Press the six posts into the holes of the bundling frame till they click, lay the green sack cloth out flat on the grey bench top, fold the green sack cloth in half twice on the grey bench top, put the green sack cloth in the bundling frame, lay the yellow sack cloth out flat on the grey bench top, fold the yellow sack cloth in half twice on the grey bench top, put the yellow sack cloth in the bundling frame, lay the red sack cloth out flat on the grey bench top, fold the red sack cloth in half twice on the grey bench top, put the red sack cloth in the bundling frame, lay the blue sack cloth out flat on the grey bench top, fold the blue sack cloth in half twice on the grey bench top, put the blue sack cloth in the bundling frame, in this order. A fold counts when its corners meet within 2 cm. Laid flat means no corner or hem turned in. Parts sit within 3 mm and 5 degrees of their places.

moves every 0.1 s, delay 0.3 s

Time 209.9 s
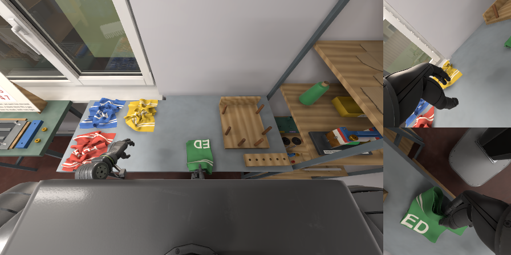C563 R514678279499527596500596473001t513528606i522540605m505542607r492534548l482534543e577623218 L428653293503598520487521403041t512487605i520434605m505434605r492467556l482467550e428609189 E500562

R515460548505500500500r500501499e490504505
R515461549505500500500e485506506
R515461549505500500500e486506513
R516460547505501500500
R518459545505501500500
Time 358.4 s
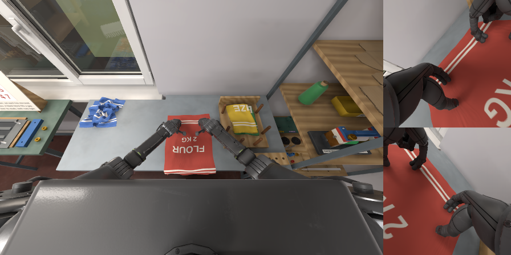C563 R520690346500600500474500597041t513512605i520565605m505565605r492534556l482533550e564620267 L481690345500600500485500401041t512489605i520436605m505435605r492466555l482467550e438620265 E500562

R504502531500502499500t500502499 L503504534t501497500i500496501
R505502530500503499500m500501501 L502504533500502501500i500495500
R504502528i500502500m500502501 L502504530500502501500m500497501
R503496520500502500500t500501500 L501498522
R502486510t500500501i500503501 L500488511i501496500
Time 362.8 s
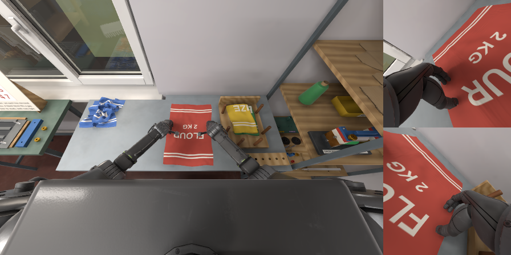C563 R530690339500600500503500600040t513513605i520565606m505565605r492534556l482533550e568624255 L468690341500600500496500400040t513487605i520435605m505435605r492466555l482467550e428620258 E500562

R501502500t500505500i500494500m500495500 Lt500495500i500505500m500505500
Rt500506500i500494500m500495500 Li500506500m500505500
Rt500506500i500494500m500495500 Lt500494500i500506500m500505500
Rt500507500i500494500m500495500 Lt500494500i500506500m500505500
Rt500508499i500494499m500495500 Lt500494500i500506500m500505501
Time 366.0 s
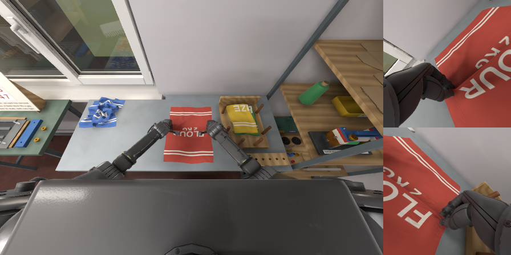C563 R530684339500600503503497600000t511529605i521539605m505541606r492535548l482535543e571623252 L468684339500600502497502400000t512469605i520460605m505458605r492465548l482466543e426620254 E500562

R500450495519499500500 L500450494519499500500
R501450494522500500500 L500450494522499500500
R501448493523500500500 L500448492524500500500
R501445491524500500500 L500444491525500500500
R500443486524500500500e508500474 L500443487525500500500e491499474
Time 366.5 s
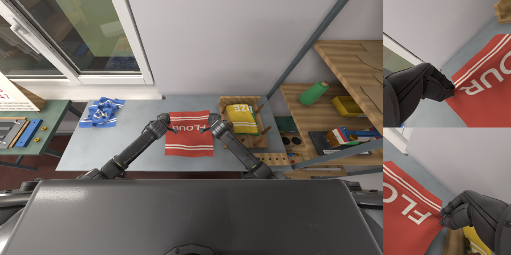C563 R530664339500598519500481598000t512528605i522539604m505541606r491536547l482535543e577623247 L468664339500598519500519402000t512469605i520460605m505458605r492464547l482465543e420620249 E500562

R500445479524500500500e507499470 L500445480524500500500
R500452469523500500500e507498461 L500452469523500500500
R501463458521500500500e505496451 L500463457520500500500
R501476446516500500500e505493443 L500476446516500500500
R500486438511501500500e506488438 L500486438511500500500
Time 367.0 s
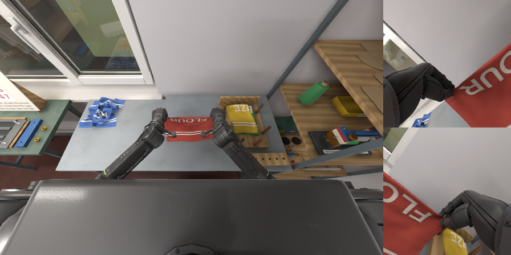C563 R530641336499587550500450587000t511528605i522539604m505540605r491536547l482535543e580623237 L468641335500586551500551414000t512469605i520460605m505458605r492464547l482465543e416620238 E500562

R500494434508501500500e507482437 L500494435508499500500
R500498433506501499500 L500499433506499500500
R500501433505500499500 L500501433505500500500e491472445
R500502433505500500500 L501501433504500501500e487468451
R500502433505500500500 L500502433504500501500e485466459
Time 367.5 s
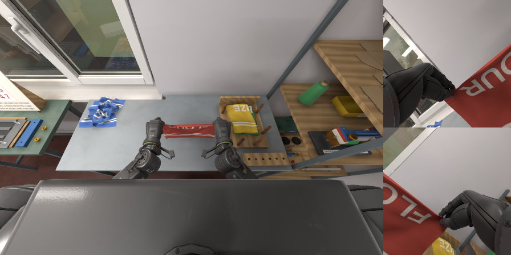C563 R530630312500573568501432573000t511529605i522539604m505540605r491536547l482535543e584618209 L468630312500573568500568427000t512469605i520460605m505458605r492464547l482465543e413614211 E500562

R499502433504500500500 L500502434505500500500
R499502434504500500500 L500502434505500500500
R499503435504500500500 L501504434504500500500
R500509437 L501510436503500500500
R500519444 L501520443
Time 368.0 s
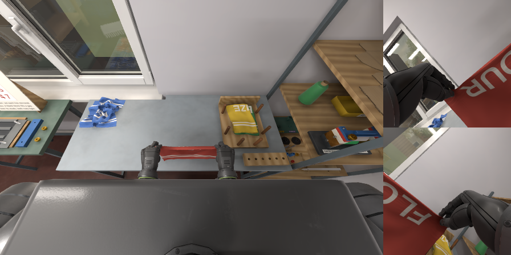C563 R530631285500569573500427569000t511529605i522539604m505540605r491536547l482535543e590604190 L468631285499568573500573432000t512469605i520460605m505458605r492464547l482465543e407600194 E500562

R500536460498500500500 L500536460498500500500
R500551478495500500500 L500550478495500500500
R500560495492500500500 L500560495492500500500
R500561508490500500500 L500561509490500500500
R501555521486500500500 L500555522486500500500
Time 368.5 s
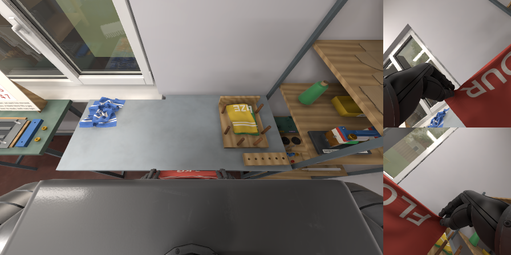C563 R530639262500567574500426567000t511529605i522539604m505540605r491536547l482535543e594598187 L468639262499567574500574433000t512469605i520460605m505458605r492464547l482465543e406595189 E500562

R501547533483500500500 L500546534483500500500
R501537545480500500500 L499537545479500500500
R501530553478500500500 L499530553478500500500
R501526559477500500500 L500526559477500500500
R501524562477500501500e484528535 L501523562478500499500e513528535
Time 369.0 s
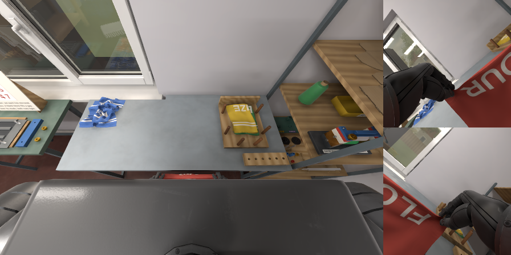C563 R530662268500579562500438579000t511529605i521539604m505540605r491536547l482535543e587607192 L468663268499578562500562422000t511469605i520460605m505458605r492464547l482465543e412604194 E500562

R501522563477499501500e491529550 L502521563477500499500e508529549
R502520564478499501500e497528562 L502520564478501499500e504527561
R502519564480499500500e499524568 L503519565480501500500e505524567
R503517565483499500500 L504517565482501500500
R505515565484499500500 L505515565484501500500
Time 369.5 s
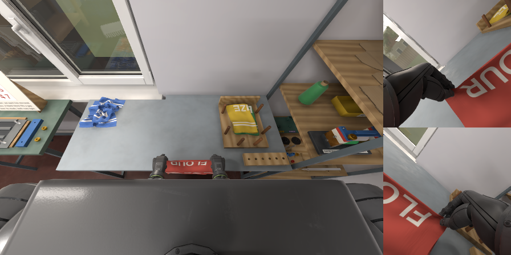C563 R531675292500594534501466594000t511529605i522539604m505540605r491536547l482535543e581618207 L468675291499594534501534406000t512469605i520460605m505458605r492464547l482465543e417616209 E500562

R506514565484499500500 L505514565484501500500
R507514564485499500500 L505514564485500500500
R506514559487499500500 L504514559487500500500
R504514549491500500500 L503514549491500500500
R503513535 L501513535
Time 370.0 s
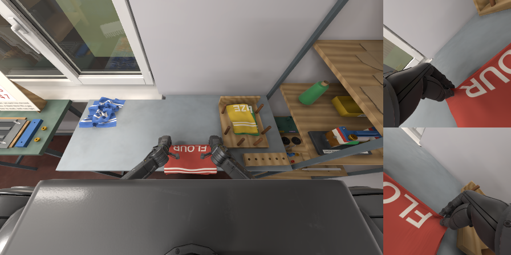C563 R532682315500599512501488599000t511529605i522539604m505540605r491536547l482535543e580624230 L470682315500599512501512401000t512469605i520460605m505458605r492464547l482465543e421622231 E500562

R501508519 L500508519
hold
hold
hold
R501500501 L500499501
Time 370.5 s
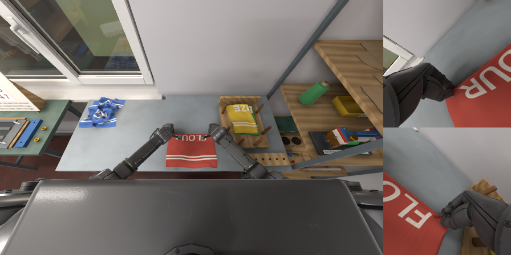C563 R533688333500600499501501600000t510529605i522539604m505540605r491536547l482535543e574623249 L471688333500600500501500400000t512469605i520460605m505458605r492464547l482465543e429622250 E500562

R501499503t504517494i497496498m500496497r500500501l500500501 L500499502t503485494i498504498m500504497r500500501l500501501
R501499503t503501498i500510502m501511500l501498502 L500499503t501501498i501488502m500490500r500503503l501501503
R501498503t502485499i501525502m500521500r500498504l500499504 L500498503t501517500i501476501m500480500r500502505l500501504
R500498503t502480500i500527501m500523500r500498507l500499506 L500498503t501522500i500479500m500476500r500501507l501502505
R500497503i498520500m499518500 L500497503t500520501i499482499m500482500
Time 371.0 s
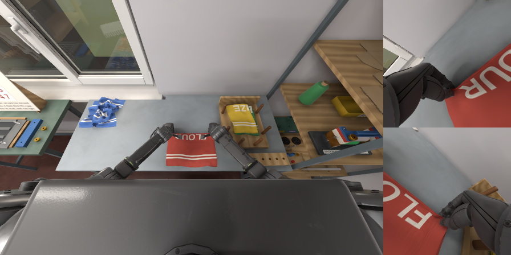C563 R533688335500600500501500600000t511529605i521540605m505541605r491536547l482535543e574623251 L471688334500600500501500400000t512468605i520458605m506457605r492464547l482465543e430622252 E500562

R500497503t500491500i498509499m500510500 L500498503t500510500m500491500
R500496503r500500502 L500496503t500503500r500500502l500500502e497497506
R500486503 L500486503
R499474502e510496504 L501474503500501500500
R494467494500497500500 L507467501500503500500
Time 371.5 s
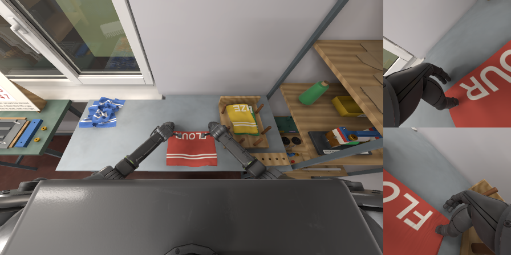C563 R534687336500600500501500600045t513511605i520568606m505568605r491534554l482533550e573623252 L471688336500600500501500400045t513490605i520432606m505432605r492466555l483467549e430622253 E500562

R489468486500494500500 L514468499500506500500
R489478483500488500500 L515478497500512500500
R490488484500482500500 L513488497500518500500
R490496483500478500500 L511495497500522500500
R487499480500476501500 L510498498500524500500
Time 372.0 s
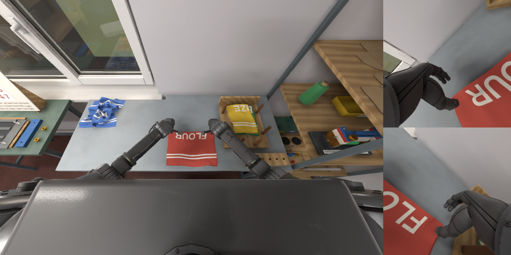C563 R531677334500600500497500600046t513510604i520568606m505568605r491534555l482533550e578622251 L474677337500600500496500400046t513490605i520431606m505431605r492466556l482467550e426620255 E500562

R485501476500475501500 L511500497500524499500
R484501474500475501500 L512500496500524499500
R484501473500476500500 L515501495500524499500
R484501472500476500500 L516501495500525500500
R484502472499476500500 L516501496500525500500
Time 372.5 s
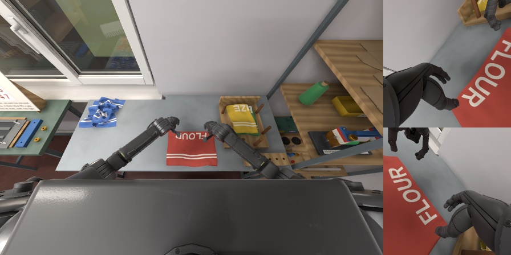C563 R526676326500600500465500594046t513510604i520568606m505568605r491534555l482533550e586619250 L479676336499600500465500406046t513490605i520431606m505431605r492466556l482467550e421617259 E500562

R484502473499476500500 L516501496500524500500
R484501473499476500500 L516500496500524500500
R483501473500475501500 L517500495500524499500
R483501472500475501500 L517500495499524499500
R484501473500475501500 L517501495499524500500
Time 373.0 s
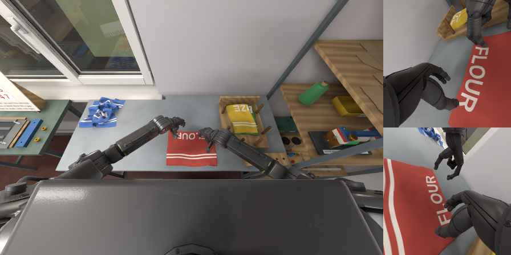C563 R520676316501600500438500578046t513510604i520568606m505568605r491534555l482533550e591616252 L485676334499600501437500422046t513490605i520431606m505431605r492466556l482467550e419613265 E500562

R484501472499476500500 L516501496500524500500
R484501473499476500500 L516501496500524500500
R483501473500476500500 L515500496500524500500
R483501473500476500500 L514500496500525500500
R485501475500475500500 L512500496500525500500
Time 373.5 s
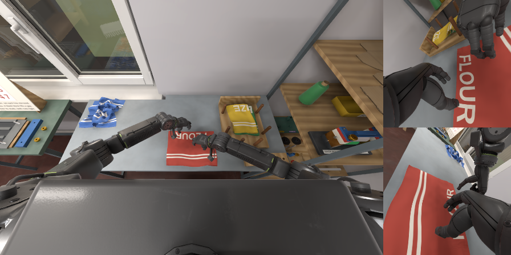C563 R513677304500600500413500549046t513510604i520568606m505568605r491534555l482533550e594612257 L492677332499600501413500451046t513490605i520431606m505431605r492466556l482467550e421608276 E500562

R487501479499476500500 L510501496500524499500
R489502482499477500500 L511503496499523499500
R489506483499479500500 L512506496500520500500
R490518483500486500500 L513517496500514500500
R490529484 L512528496
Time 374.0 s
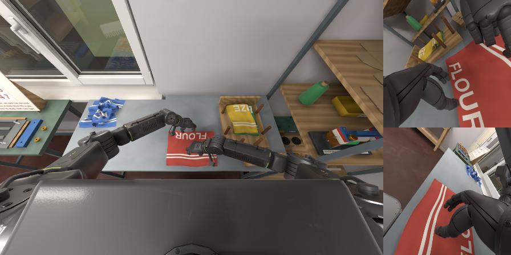C563 R506678294500600501401500516046t513510604i520568606m505568605r491534555l482533550e593610264 L498678331500600501401500485046t513490605i520431606m505431605r492466556l482467550e427606282 E500562

R493533489 L509532497
R496529494500499500500 L505528497
R499519497 L501518498
R500509499
hold
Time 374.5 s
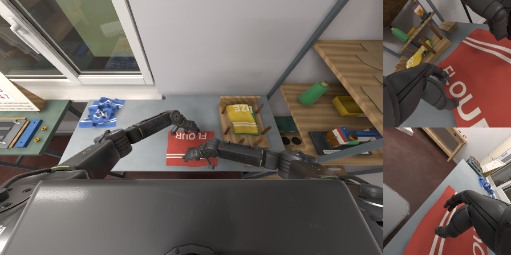C563 R502687288500600500400500500046t513510604i520568606m505568605r491534555l482533550e587613265 L502687330500600500400500500046t513490605i520431606m505431605r492466556l482467550e439608282 E500562

Rt500501500i500501500
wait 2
Rt500506500i500495500m500495500 Lt500494500i500505500m500505500
R501502499 L499503500
R502502499m500495500 L500503500
R503503499t500505500i500495500m500495500 L501503499t500495500i500505500m500505500
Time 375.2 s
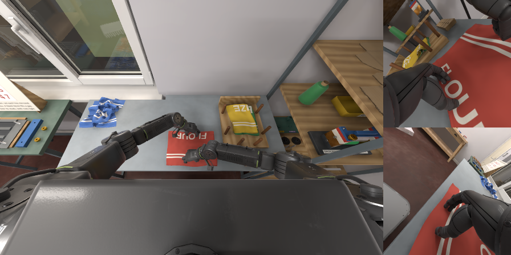C563 R502690289500600500400500500046t513510604i520568605m505568605r491534555l482533550e586613265 L503690330500600500400500500046t513490605i520432605m505432605r492466556l482467550e441609282 E500562

R504503500t500505500i500495500m500495500 L502503499t500495500i500505500m500505500
R505503500i500495500m500495500 L502503499i500505500m500505500
R505503500t500505500i500495500m500495500 L502503499t500495500i500506500m500505500
R505503499t500505500i500494500m500495500 L502503499t500494500i500506500m500505500
R505503499t500505500m500495500 L503503499i500506500m500505500
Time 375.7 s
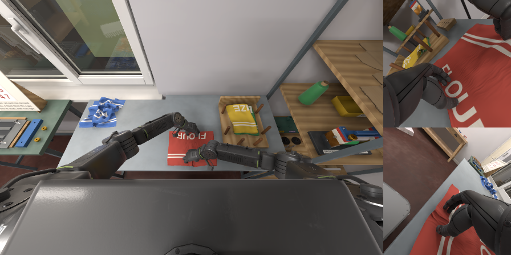C563 R503690289500600500400500500036t512514605i520563605m505562605r491534555l482533550e587613266 L504690331500600500400500500038t512487605i520436606m505438605r492466556l482467550e441609283 E500562

R505503499t500505500i500494500m500494500 L503503499t500494500i500507500m500505500
R504503499t500505500i500494500m500494500 L502503499t500493499i500507499m500505500
R504503499t500505500i500494500m500494500 L502503499t500493499i500507499m500505500
R504503499t500505500i500494500m500494500 L502503499t501493500i500506500m500505500
R505503499t500505500i500494500m500494500 L502503499i500505500m500505500
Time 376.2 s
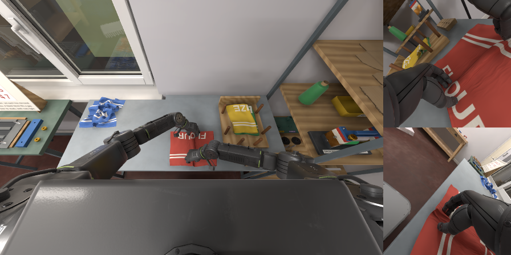C563 R504689289500600500400500500022t512520605i520556606m505554606r491534555l482533550e588612265 L505689331500600500400500500027t512484605i520444606m505446605r492466556l482467550e443609283 E500562

R505503499t500506500i500494500m500494500 L502503499t500494500i500505500m500505500
R505503499t500506499i500493499m500493499 L503503499t500497499i499506500m500505500
R505503500t500507499i499493499m500493499 L503503499i499506500m500505500
R505503500t501508499i499493499m500498499 L503503499i500506500m500506500
Rt501502500i499494499 Li500506499m500505500
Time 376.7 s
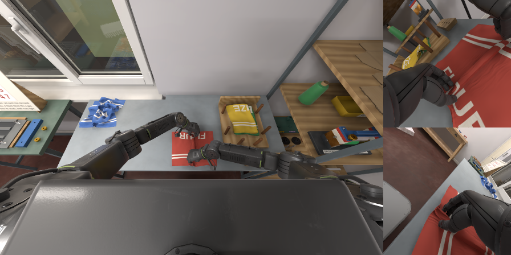C563 R506689289500600500400500500010t512525605i521548606m506547606r491534555l482533550e589612265 L506690331500600500400500500016t512481605i520451606m506453605r492466556l482467550e444609283 E500562

R503503499i499493498m499499499 Li500506498m500505500
Rt502510498i498495498m499493498r500500499 Lt501490498i499504498m499503498r500500499l500500499
Rt502517495i497493497m499490496r500500497l501500498 Lt501482496i498505497m499505496r500500497l500500498
Rt503522492i497491496m499488494 Lt502477494i497506498m499507495
Ll501500498
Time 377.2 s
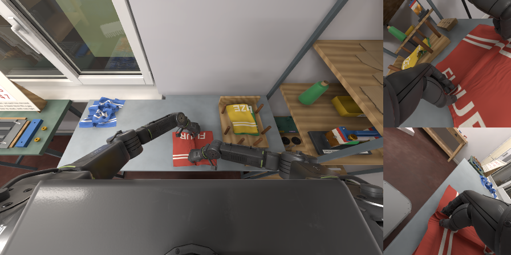C563 R506689289500600500400500500005t512527605i521542606m506545606r491534555l482533550e590612265 L507690331500600501400500500008t513481605i520460605m506461605r492466556l482467550e445609283 E500562

Rr500500498l501500498 Lr500500498l501500498
Rr500500498 Lt501480494i499507497m498509496r500500498
R501500498t503521492r500500498l500500498 L500500499r500500498l500500498
R501490498r500500498l500500498 L499490499r500500498l500500498
R500477499r500500498 L497477500t501479493m500510495r500500498e479492505
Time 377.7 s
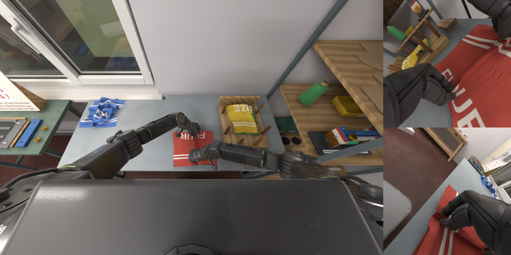C563 R507689289500600501400500500002t512528605i521542605m507543606r491534552l482533547e590612265 L507690331500600500400500500002t513476604i518462604m506460605r492466552l483467547e445609283 E500562

R495462499r500501498l500501498 L492462500r500500498l500500498e467487507
R488454499499500502500r500501498 L485454498499500501500r500499498e460483507
R475455498499500505500 L474455497499500504500t501479493l500499499
R465461498499500508500r500501499l500501499 L464461498499500508500l500499499
R457467499500500510500r500501499 L456466499500500510500r499499499
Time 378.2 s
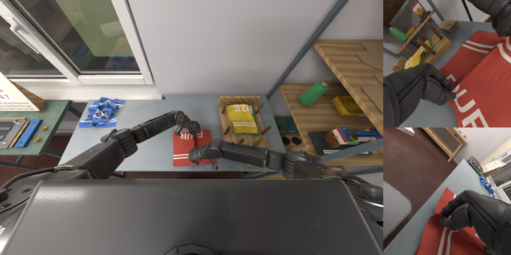C563 R507683288500600500400500500001t512528605i521541605m507543605r492534549l482534545e592610264 L506684330500600501400500500000t514475604i520463604m505462606r492466550l482467545e439607284 E500562

R453470499500500511500 L452470498499500511500l500499499
R451472499500500511500r500501499 L451472498499500511500
R451473498500500512500 L450473498499500511500r500499499
R451474498500500513500 L450474498500500512500
R451476498500500515500e472507507 L449476498500500515500
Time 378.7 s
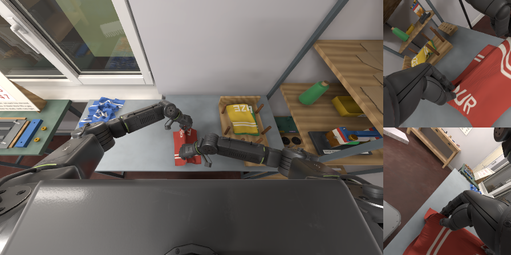C563 R492667288490599500401490500001t512528605i521541605m507543605r492535547l482535543e589611267 L492667330490599501401490500000t514475605i521463604m506462606r492465548l482466543e421599285 E500562

R450479498500501517500e472507505 L449478498500500518500
R450482498500501519500m497489495e472507504 L449481498499500520500
R452486497501500521500e473506503 L451485499499500522500e486478503
R456489497501500522500 L455489498499499522500e490477507
R464492498501500520500 L463492498500499520500e493476509
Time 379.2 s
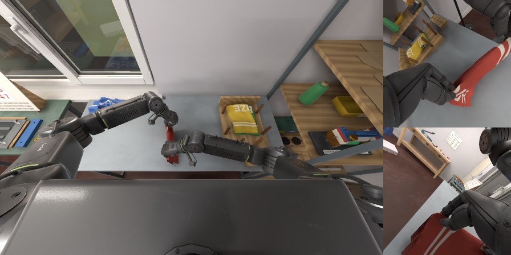C563 R469656288469595499405469500001t512529605i521541605m507543606r492536547l482535543e574615270 L469656329469595501405469500000t514475605i520463604m506462606r492464547l482465543e407588283 E500562

R473495499500501516500i496491496 L472494498500500516500e496479509
R485497500t503521492 L483496499
L492497499
Ri498490496
hold
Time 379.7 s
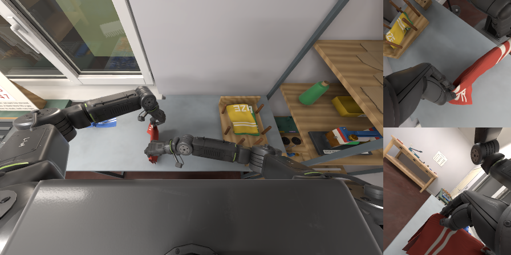C563 R452652287444583499417444500001t511529605i520542605m507543606r492536547l482535543e566615273 L452652329445583500417445500000t514475605i520463604m506462606r492464547l482465543e403580286 E500562

L501499499500500501500
Rt503522492
hold
Rm497488494
hold
